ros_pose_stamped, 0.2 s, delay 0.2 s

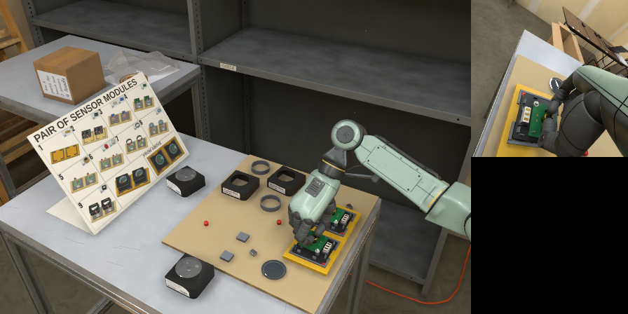R 528 -72 44, 0 0 -100, 51 86 0, 2, tips 22 40 128, 25 69 130, 8 53 82, -14 49 73. Base. Camera 416 696 829, 30 -76 -58, -94 -34 -3
pose: {position: {x: 0.5276, y: -0.0722, z: 0.0436}, orientation: {x: -0.265, y: -0.964, z: 0.000, w: 0.002}}
gripper: {position: 0.0020}
thumb: {thumb_x: 0.0221, thumb_y: 0.0398, thumb_z: 0.1281}
index: {index_x: 0.0249, index_y: 0.0690, index_z: 0.1301}
middle: {middle_x: 0.0083, middle_y: 0.0528, middle_z: 0.0821}
ring: {ring_x: -0.0138, ring_y: 0.0489, ring_z: 0.0735}
base: {forward: 0.0000, left: 0.0000, turn_left: 0.000}

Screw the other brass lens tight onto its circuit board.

pose: {position: {x: 0.5266, y: -0.0740, z: 0.0425}, orientation: {x: -0.551, y: -0.835, z: 0.001, w: -0.002}}
gripper: {position: 0.0000}
thumb: {thumb_x: 0.0241, thumb_y: 0.0496, thumb_z: 0.1238}
index: {index_x: 0.0265, index_y: 0.0601, index_z: 0.1257}
middle: {middle_x: 0.0083, middle_y: 0.0529, middle_z: 0.0766}
ring: {ring_x: -0.0138, ring_y: 0.0508, ring_z: 0.0685}
